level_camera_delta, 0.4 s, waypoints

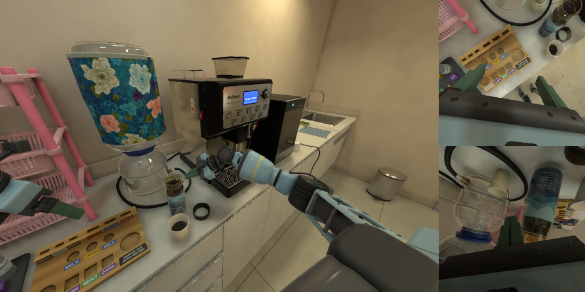R -142 420 529, -85 53 2, 25 43 -87, 1. L -375 283 232, 5 90 42, 99 1 -14, 100. Base. Head -26 27. Camera 574, 0 45 89, 100 0 0

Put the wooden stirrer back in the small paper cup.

R453508509504499506503 L500500500500500498500 B500500500 E505501
